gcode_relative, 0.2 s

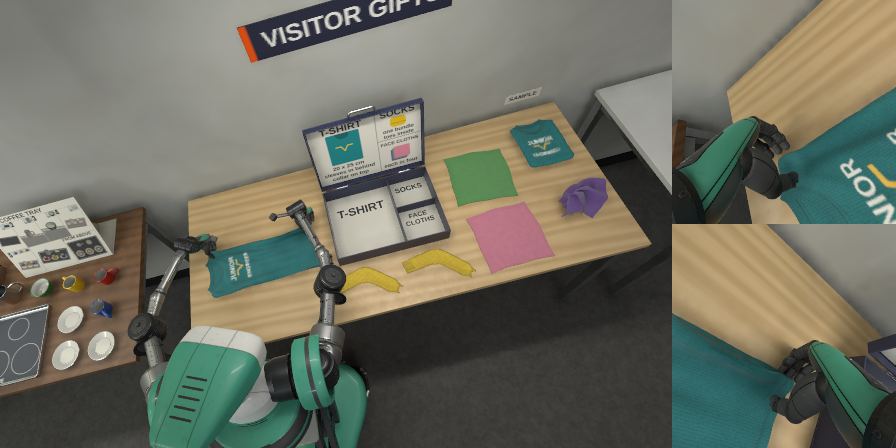R 687 -207 830, -33 1 -95, 95 -1 -33, 35, tips 15 22 124, 21 71 125, 4 71 125, -13 71 122, -28 72 109. L 686 208 831, -20 0 -98, -98 0 20, 36, tips 15 -21 124, 21 -72 125, 4 -72 125, -13 -71 122, -28 -72 110. Base. Camera -131 -415 2270, 48 4 -87, -20 -97 -16

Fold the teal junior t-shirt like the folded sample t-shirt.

T1 G91 G1 X2.8 Y0.4 Z0.4 A0.1 B-0.2 C0.0 S35.3
T1 M100 (thumb) 0.0 0.9 -0.2
T2 G91 G1 X2.1 Y-0.3 Z0.3 A0.0 B0.0 C0.0 S35.3
T2 M100 (thumb) 0.0 -1.0 0.0
T2 M100 (index) 0.0 1.0 -0.2
T2 M100 (middle) 0.0 1.1 0.2
T2 M100 (ring) 0.0 0.7 -1.0
T2 M100 (little) 0.2 -1.7 -0.6
